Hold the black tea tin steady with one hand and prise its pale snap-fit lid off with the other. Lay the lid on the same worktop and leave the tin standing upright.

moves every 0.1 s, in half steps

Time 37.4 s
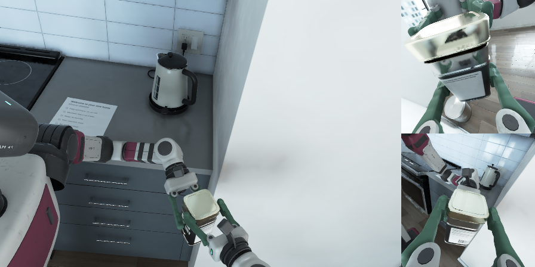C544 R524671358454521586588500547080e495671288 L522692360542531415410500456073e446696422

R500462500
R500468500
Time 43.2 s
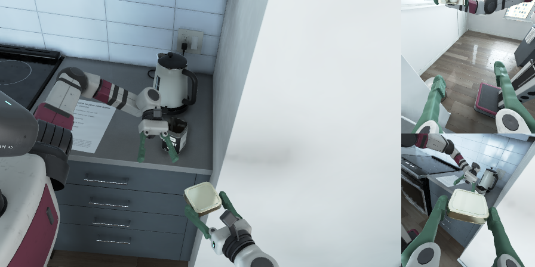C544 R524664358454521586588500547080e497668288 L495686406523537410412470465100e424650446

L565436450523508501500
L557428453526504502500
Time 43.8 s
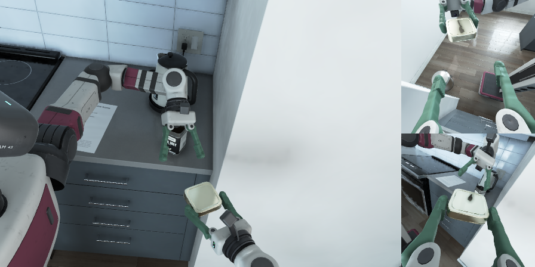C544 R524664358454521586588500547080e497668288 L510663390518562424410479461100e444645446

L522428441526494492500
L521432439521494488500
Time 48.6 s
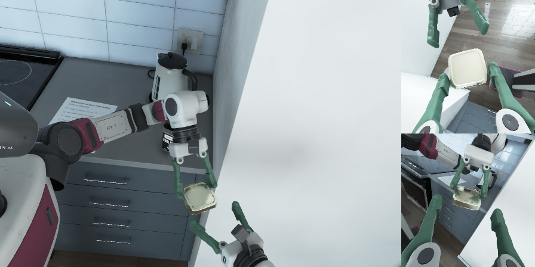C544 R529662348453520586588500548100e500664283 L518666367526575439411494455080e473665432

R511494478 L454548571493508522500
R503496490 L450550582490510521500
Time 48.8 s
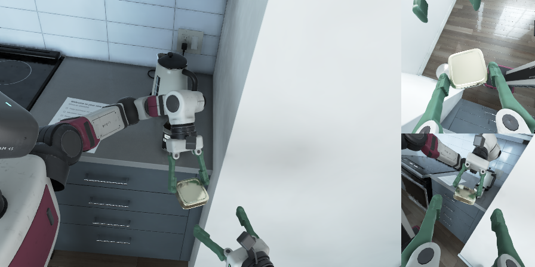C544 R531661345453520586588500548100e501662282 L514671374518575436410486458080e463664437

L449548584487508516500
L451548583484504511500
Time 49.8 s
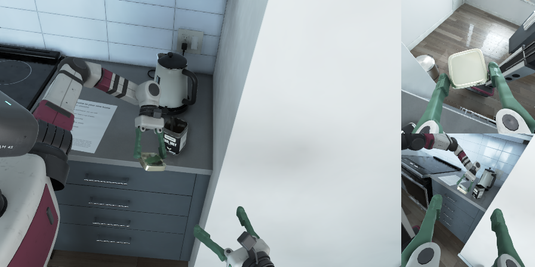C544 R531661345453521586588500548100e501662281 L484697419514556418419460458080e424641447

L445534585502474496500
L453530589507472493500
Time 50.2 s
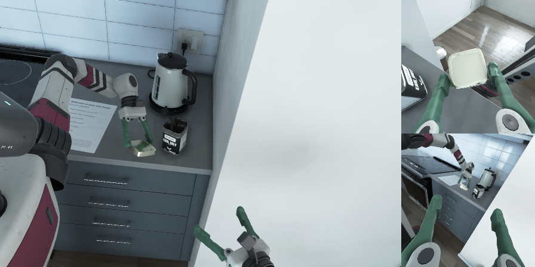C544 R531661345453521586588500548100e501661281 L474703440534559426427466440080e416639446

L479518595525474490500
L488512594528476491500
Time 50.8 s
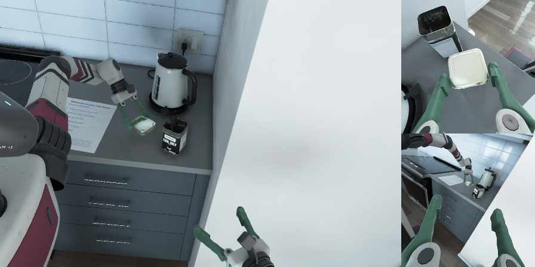C544 R531661345453521586588500548100e501662281 L471706470555572458443496418080e413643445

L502564535512490496500
L502562513
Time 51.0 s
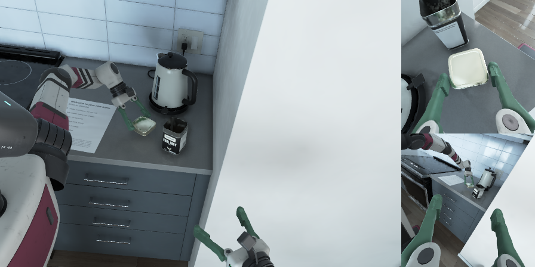C544 R531661345453521586588500548100e501662281 L471711474558573463446500416080e412653444

L503548500
L503536493500500503500
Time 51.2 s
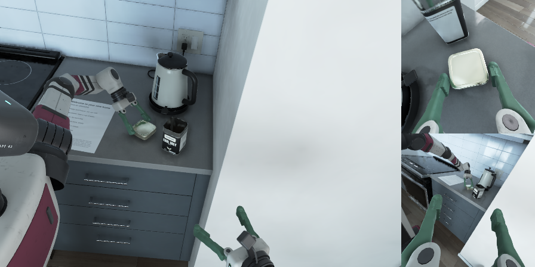C544 R531661345453521586588500548100e501662281 L471719475558573464447501415080e414659443

L503522493
L502508496498500501500
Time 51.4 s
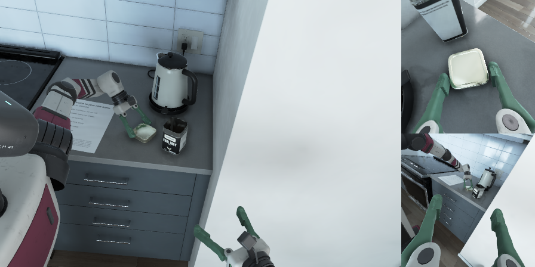C544 R531661345453521586588500548100e501662281 L471721474558573464447500415080e415662443

hold
hold
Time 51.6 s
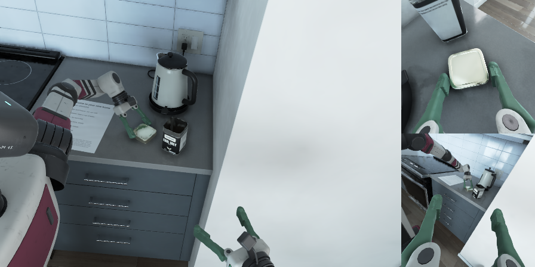C544 R531661345453521586588500548100e501662281 L471722474557573464447500415080e415662443

L500500500500500500520
hold
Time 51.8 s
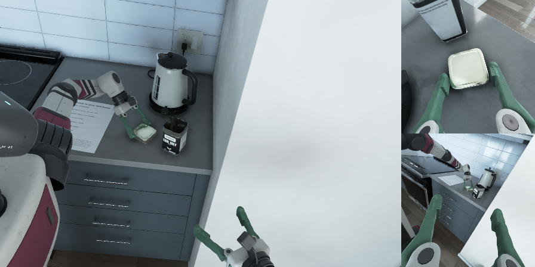C544 R531661345453521586588500548100e501662281 L471722474557573464447500415080e415662443

hold
hold
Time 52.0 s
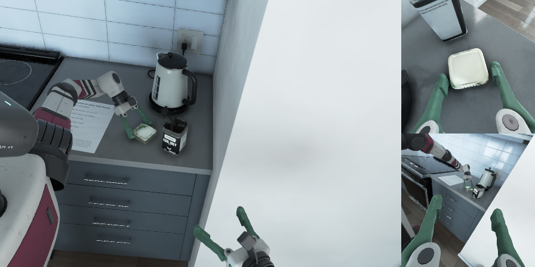C544 R531661345453521586588500548100e501661281 L471722474557573464447500415090e415662443

hold
hold
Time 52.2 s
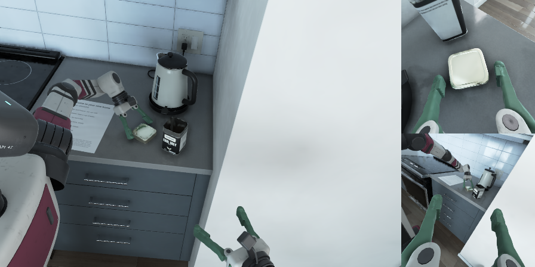C544 R531661345453521586588500548100e501661281 L471722474557573464447500415100e415662443

L499496498
L494486502
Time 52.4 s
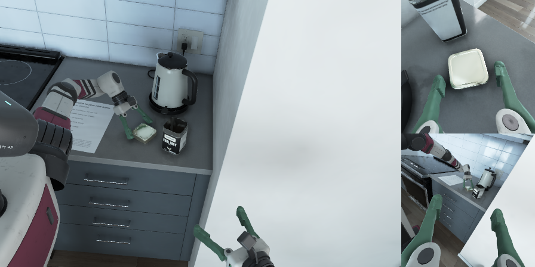C544 R531661345453521586588500548100e501661281 L471721474557573463447500415100e415662443

L489472508
R499500498 L481452511
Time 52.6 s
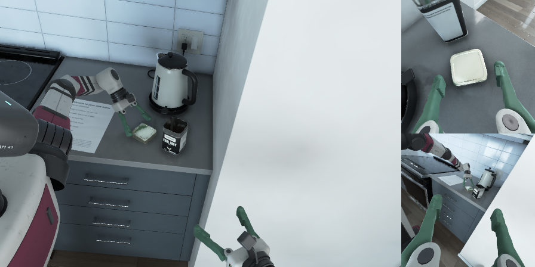C544 R531661345453521586588500548100e501661281 L470717475557573464447500415100e414659443

L478436513
L473428514
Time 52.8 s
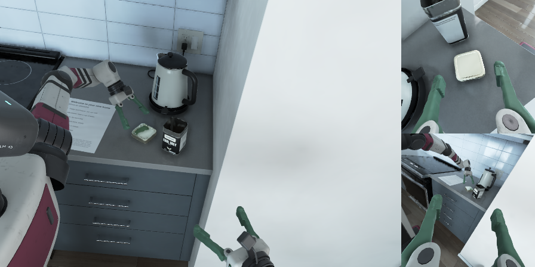C544 R531661345453521586588500548100e501662281 L467710477557573464447500415100e412653444

L475428513
L481442511
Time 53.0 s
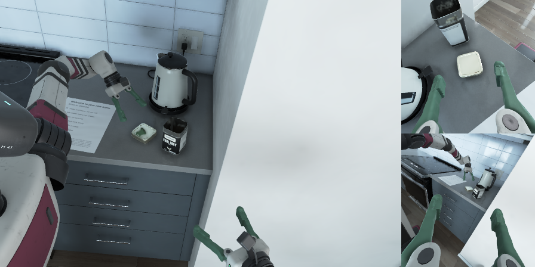C544 R531661345453521586588500548100e501662281 L464702479557574464447500415100e412644445

L487458509
L492478506
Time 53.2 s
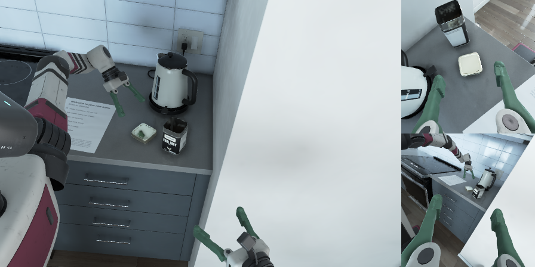C544 R531661345453521586588500548100e501662281 L463699480557574464447500415100e412640445

L497494502
hold
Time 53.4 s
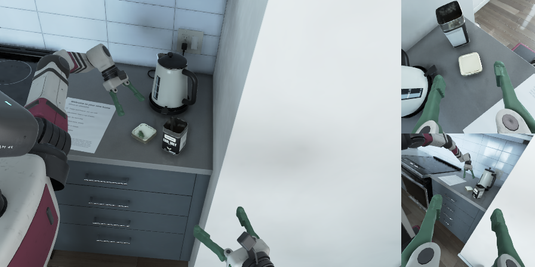C544 R531661345453521586588500548100e501662281 L463698480557573464447500415100e412640445

hold
hold
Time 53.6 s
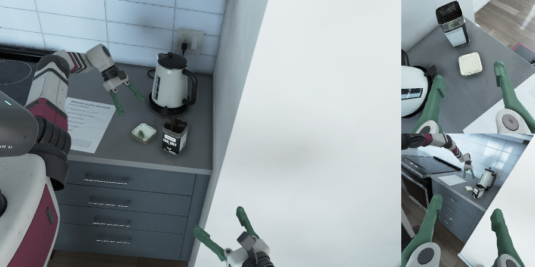C544 R531661345453521586588500548100e501662281 L463698480557573463447500415100e412640445

hold
hold
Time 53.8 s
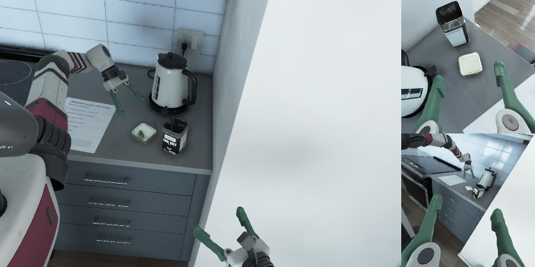C544 R531661345453521586588500548100e501662281 L463698480557573464447500415100e412640445

hold
hold
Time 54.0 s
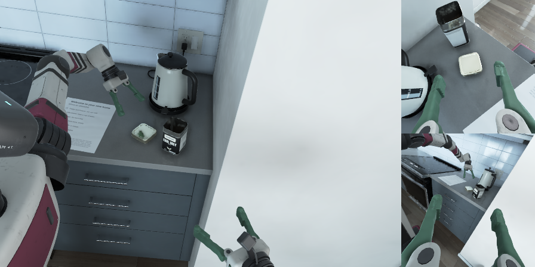C544 R531661345453521586588500548100e501662281 L463698480557573463447500415100e412640445

hold
hold
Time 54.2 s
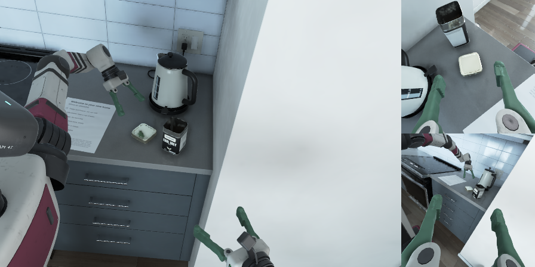C544 R531661345453521586588500548100e501662281 L463698480557573463447500415100e412640445

done
